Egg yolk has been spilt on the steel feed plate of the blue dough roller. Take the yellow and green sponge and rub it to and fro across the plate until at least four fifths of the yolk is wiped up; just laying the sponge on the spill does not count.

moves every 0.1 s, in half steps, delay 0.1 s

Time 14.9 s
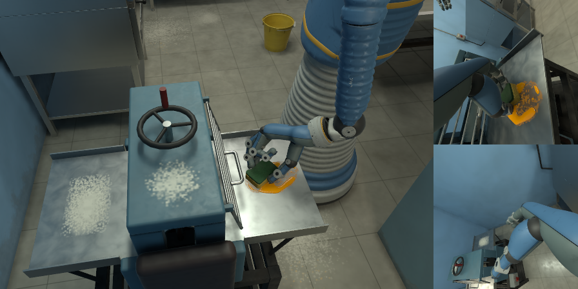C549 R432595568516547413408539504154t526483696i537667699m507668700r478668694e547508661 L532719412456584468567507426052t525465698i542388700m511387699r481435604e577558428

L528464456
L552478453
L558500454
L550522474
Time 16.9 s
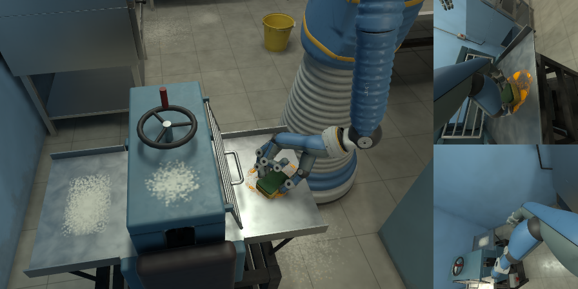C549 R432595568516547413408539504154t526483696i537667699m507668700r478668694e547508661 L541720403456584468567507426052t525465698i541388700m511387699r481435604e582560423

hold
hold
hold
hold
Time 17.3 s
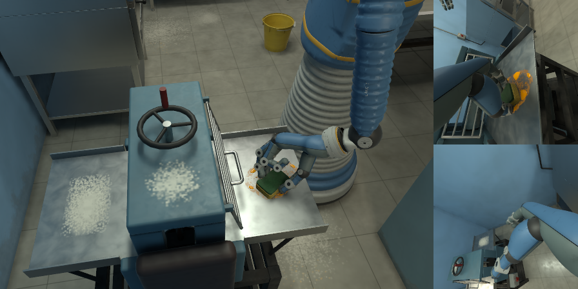C549 R432595568516547413408539504154t526483696i537667699m507668700r478668694e547508661 L541720403456584468567507426052t525465698i541388700m511387699r481435604e582560423

L512498530513500502500
L522496561523500504500
L531496596523502504500e510508490
L533496616511500502500e500500500
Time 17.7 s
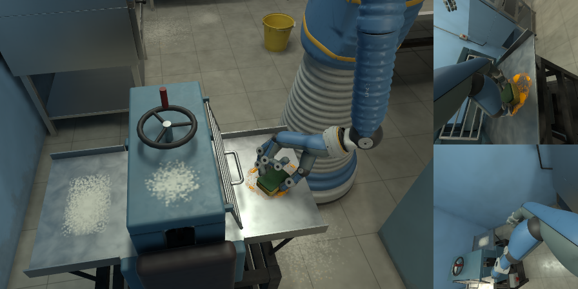C549 R432595568516547413408539504154t526483696i537667699m507668700r478668694e547508661 L542720407455585473567512427052t525465698i542388700m511387699r481435604e583561423

L529498627494500499500e483488516
L527500617479500496500t503497500e469486527
L522500561468502494500
L521498492468504494500
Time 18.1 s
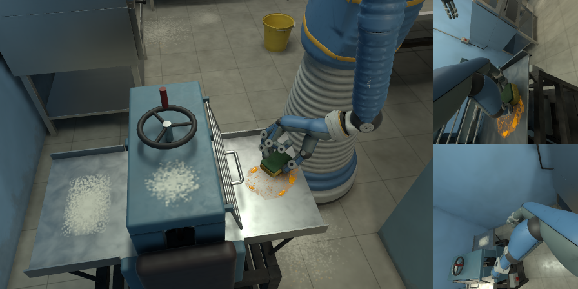C549 R433595568516547413408539504154t526483696i537667699m507668700r478668694e547508661 L547720425455585471568511427052t524465698i542388700m511387699r481435604e582559424

L522500426478504494500
L524502385
L524504363
L524504356502500498500
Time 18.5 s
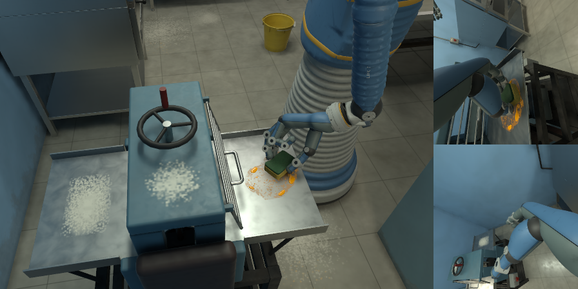C549 R432595568516547413408539504154t526483696i537667699m507668700r478668694e547508661 L550719419456581460567499425053t526465698i541386700m511387700r481435604e580558426

L524504363510498500500
L519502382518498500500
L506500440527498503500
L489496508529498502500
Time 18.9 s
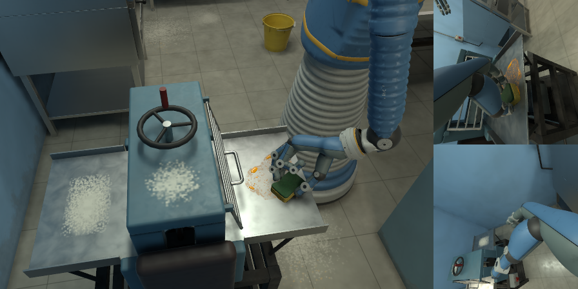C549 R432595568516547413408539504154t526483696i537667699m507668700r478668694e547508661 L553720396455584469566507425052t526465698i542387700m511387699r481435604e588564418

L472494573521496502500e495502503
L460496614e481488516
L455498633
L454498640498500500500
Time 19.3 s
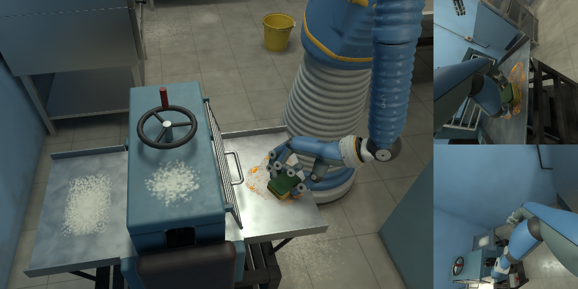C549 R432595568516547413408539504154t526483696i537667699m507668700r478668694e547508661 L548720407455586478567516427052t523466698i542388700m511387699r481435604e587562420

L457498633490502500500
L462500614479502498500
L476500554471502496500
L489498486468502494500
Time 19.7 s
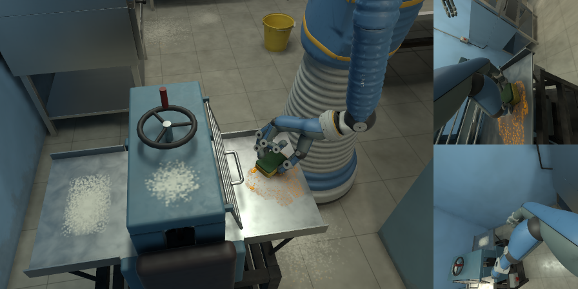C549 R432595568516547413408539504154t526483696i537667699m507668700r478668694e547508661 L541720425456585471567511427053t525466698i542388700m511387699r481435604e581558425

L498500421
L498502376489502498500
L499504353
L500504347500500500500
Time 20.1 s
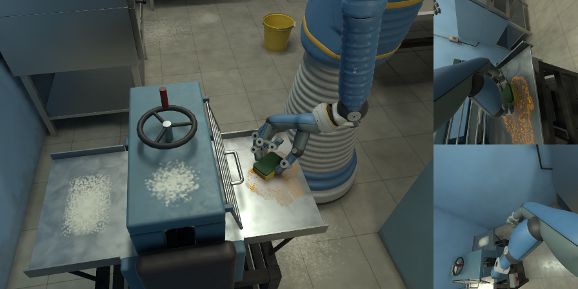C549 R432595568516547413408539504154t526483696i537667699m507668700r478668694e547508660 L540719418457581460567499426053t526466698i541387700m511387700r481435604e577556429

L502504355508500500500
L503502373519498502500
L497500435527498503500
L489498504529498502500
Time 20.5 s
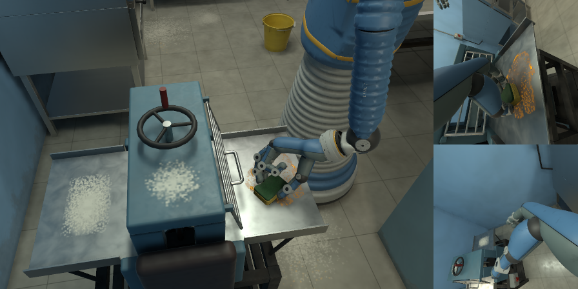C549 R432595568516547413408539504154t526483696i537667699m507668700r478668694e547508661 L539720394455584469566507425053t526465698i542387700m511387699r481435604e584564421

L478494574519498502500e496506501
L466496615
L462496636502498502500
L463498640500500500500
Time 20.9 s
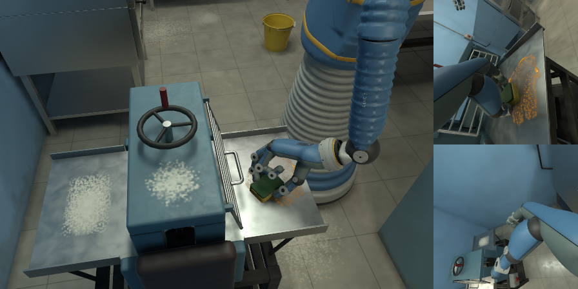C549 R432595567516547413408539504154t526483696i537667699m507668700r478668694e547508661 L535720402455586478566516427053t523466698i542388700m511387699r481435604e584563421

L465498633491500498500
L470500614479502496500
L487500556471502496500
L502498489469502496500
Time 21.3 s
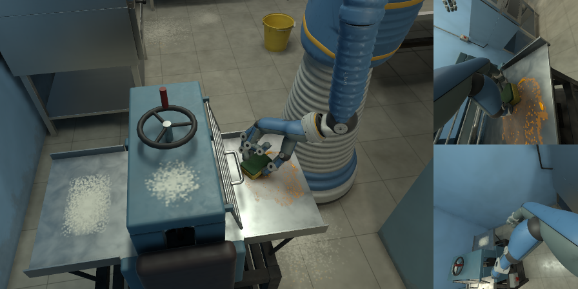C549 R432595568516547413408539504154t526483696i537667699m507668700r478668694e547508661 L528720425456585469568508427052t525466698i541389700m511387699r481435604e574557431

L515500424477502496500
L521502380e520518476
L524504356
L525504350500502498500
